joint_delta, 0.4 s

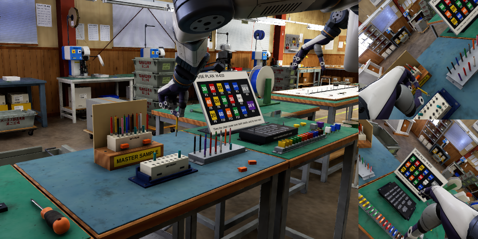R joints 10 138 -50 130 -35 3 154, 356 -471 322, 0 0 -100, 100 0 0, 96, tips 15 -12 123, 21 106 124, 4 106 125, -13 107 122, -28 104 102. L joints 78 52 -102 107 -138 40 -128, 570 172 173, 8 -4 -100, -90 42 -9, 0, tips 18 -37 106, 19 -53 108, 7 -45 63, -10 -42 56, -22 -42 51. Torso joints 814. Base. Camera -24 963 372, 58 -79 -20, -80 -59 2

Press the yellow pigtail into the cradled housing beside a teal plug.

R497500501500500499500500 L550572435424655383320500t503486492i503513491m500500500r500500500l501500500 B500500500
